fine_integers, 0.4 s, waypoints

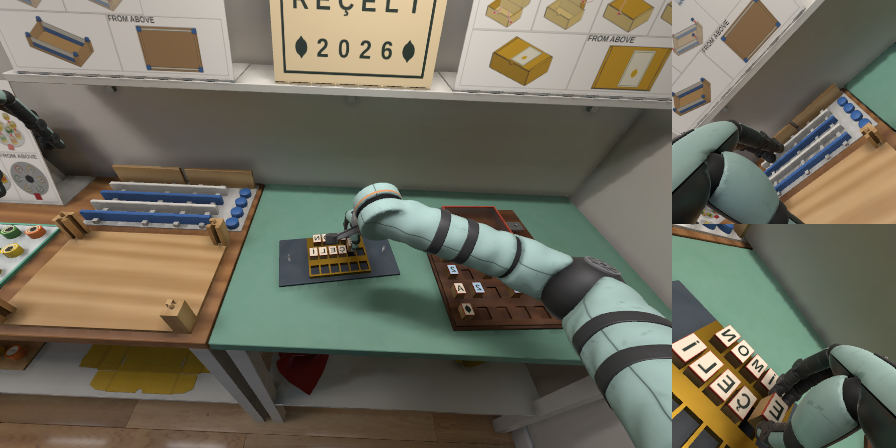R 604 -113 52, 0 0 -100, 100 2 0, 19, tips 13 24 104, 20 55 105, 6 55 106. L 523 304 328, 0 0 -100, -100 0 0, 81, tips 13 10 103, 18 -89 104, 3 -90 105. Base. Camera 208 -11 508, 70 -11 -70, -13 -99 3
60380,-11265,5188,-22005,-22418,-4,1892,1340,2357,10423,1998,5537,10500,604,5481,10564,52335,30409,32813,-22231,22174,77,8060,1271,1031,10332,1783,-8903,10426,342,-8952,10525,0,0,0

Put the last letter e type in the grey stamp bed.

60397,-11308,3568,-21810,-22603,6,397,1482,3925,9976,1913,4855,10328,524,4622,10241,52316,30367,32813,-22229,22176,83,8060,1270,1031,10332,1783,-8903,10426,342,-8952,10525,-1,-3,-1
